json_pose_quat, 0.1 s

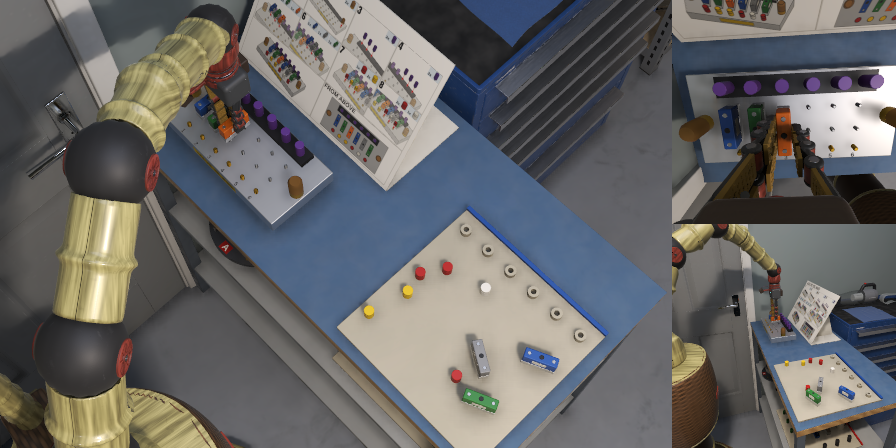R 538 444 95, 0 0 -100, 9 -100 0, 17. Camera 185 -400 1658, 22 33 -92, 80 -60 -3
{"arm": {"position": [0.538, 0.444, 0.095], "rotation": [0.001, -0.999, -0.046, -0.001], "gripper": 0.017}}

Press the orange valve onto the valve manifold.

{"arm": {"position": [0.538, 0.445, 0.094], "rotation": [0.000, -0.999, -0.046, -0.001], "gripper": 0.000}}
